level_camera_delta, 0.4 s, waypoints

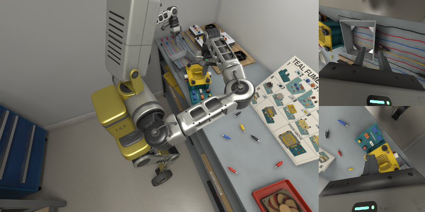R 182 592 588, 0 100 0, -96 0 28, 0. L 62 676 982, 14 92 -38, -22 40 89, 36. Base. Camera 1640, -9 83 55, 99 10 0

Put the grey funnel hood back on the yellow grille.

R500500500 L500523501496479504500 B500500500
